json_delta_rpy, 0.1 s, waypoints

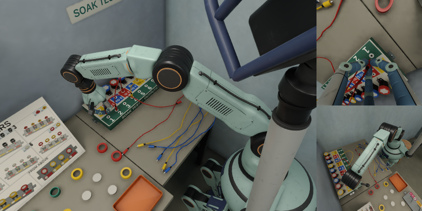R 555 207 87, -9 -18 -98, 96 25 -14, 6, tips 0 -11 147, 9 5 147, -11 5 146. Base. Camera -1 489 781, 43 -49 -76, -77 -64 -3

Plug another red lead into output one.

{"arm": {"position": {"x": 0.0, "y": 0.0, "z": -4.0}, "rotation": {"roll": -1.2, "pitch": 0.4, "yaw": 0.0}, "grip": 0.00, "thumb": {"thumb_x": 0.0, "thumb_y": 15.1, "thumb_z": -8.0}, "index": {"index_x": -19.4, "index_y": -11.6, "index_z": -14.1}, "middle": {"middle_x": 18.5, "middle_y": -10.5, "middle_z": -12.6}}, "base": {"forward": 0.1, "left": -0.1, "turn_left": 0.0}}
